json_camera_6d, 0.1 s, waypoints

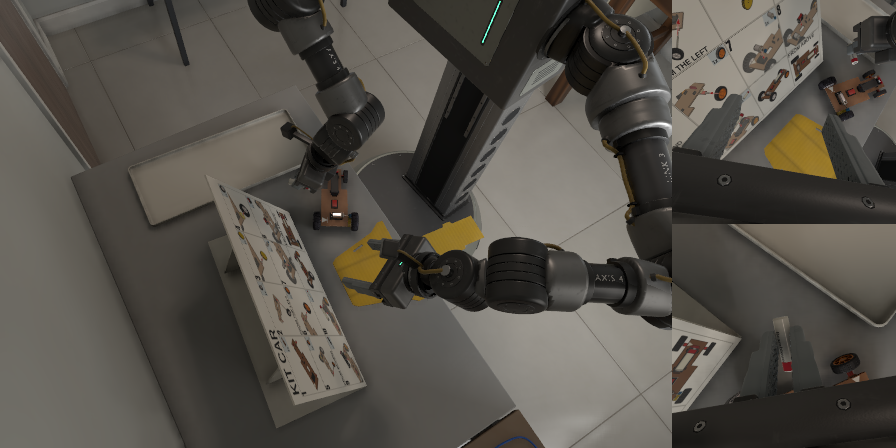R -83 -98 1114, -42 30 86, 26 -87 42, 13. L 47 68 855, -64 -6 77, 54 -75 39, 74. Base. Camera 1032, 6 -43 -90
{"right": {"position": [-0.083, -0.098, 1.114], "rotation": [-0.870, -0.400, -0.287, 0.259, -0.868, 0.425], "gripper": 0.013}, "left": {"position": [0.047, 0.068, 0.855], "rotation": [-0.553, -0.661, -0.508, 0.536, -0.748, 0.391], "gripper": 0.074}, "base": [0.000, 0.000, 0.000]}

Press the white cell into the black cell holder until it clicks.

{"right": {"position": [-0.084, -0.111, 1.112], "rotation": [-0.897, -0.264, -0.354, 0.096, -0.899, 0.428], "gripper": 0.008}, "left": {"position": [0.047, 0.068, 0.855], "rotation": [-0.553, -0.661, -0.508, 0.536, -0.748, 0.391], "gripper": 0.074}, "base": [0.000, 0.000, 0.000]}
